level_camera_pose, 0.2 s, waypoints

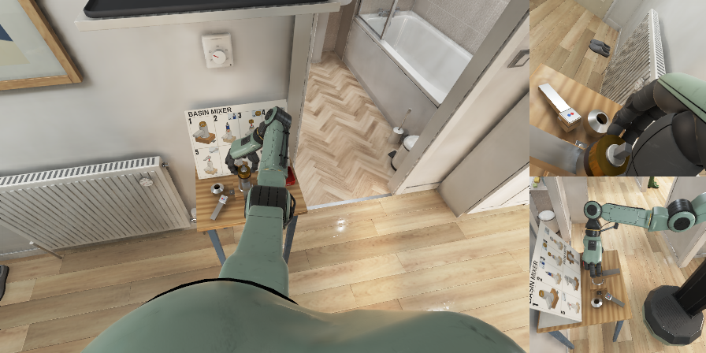R -81 763 615, 0 100 0, -100 0 2, 45, tips 19 24 149, 31 88 150, 8 88 150, -13 48 80. Camera 1758, 0 80 60, 100 0 0
R480691404500600500400500502045t500500500i500500500m500500500r500500500

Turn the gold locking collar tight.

R480691403500600500402500521029t501515497i499493499m500494498r500500498
